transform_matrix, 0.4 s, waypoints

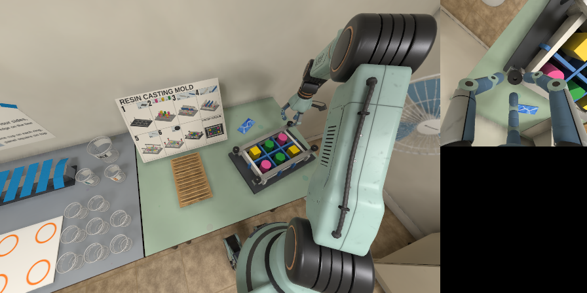R 444 -316 904, 0 1 -100, -24 97 1, 40, tips 0 -28 147, 24 14 147, -24 14 147. Base. Camera 38 187 1515, 51 -18 -84, -33 -94 0
matrix: -0.970 -0.243 0.003 0.444 -0.243 0.970 0.008 -0.316 -0.004 0.007 -1.000 0.904; gripper: 0.040; thumb: 0.000 -0.028 0.147; index: 0.024 0.014 0.147; middle: -0.024 0.014 0.147
base: 0.000 0.000 0.000

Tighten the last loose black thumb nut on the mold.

matrix: -0.997 -0.077 -0.001 0.441 -0.077 0.997 0.010 -0.319 0.001 0.010 -1.000 0.900; thumb: 0.000 -0.027 0.147; index: 0.024 0.013 0.147; middle: -0.025 0.014 0.147
